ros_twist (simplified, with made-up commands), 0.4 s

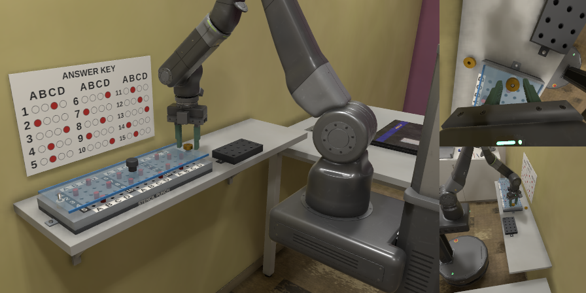R 535 22 71, 0 0 -100, -91 -42 0, 44. Base. Camera -270 814 498, 61 -71 -36, -76 -65 1

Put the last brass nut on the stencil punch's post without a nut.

twist: {linear: {x: 0.016, y: 0.000, z: 0.074}, angular: {x: -0.03, y: -0.02, z: 0.24}}
gripper: {position: 0.044}
cmd_vel: {linear: {x: 0.000, y: 0.000}, angular: {z: 0.000}}
